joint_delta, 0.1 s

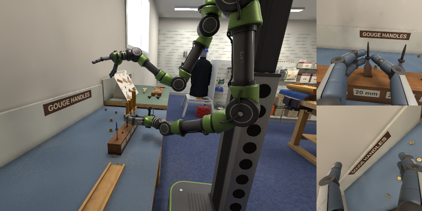R joints 2 17 109 42 -52 115, 730 -170 1130, 78 6 -62, -40 -71 -57, 126, tips 0 -75 146, 12 74 146, -12 74 146. L joints -30 -18 86 165 -25 -81, 502 51 889, 99 6 9, 6 -100 -4, 11, tips 0 13 146, 12 -15 146, -12 -14 146. Torso joints 660. Base. Camera 272 802 1185, 8 -96 -28, -99 -10 4

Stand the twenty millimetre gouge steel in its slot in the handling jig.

R500500500500500500499t500500500i500500500m500500500 L495486513496503498525t500517499i500486500m500486500 B500500500
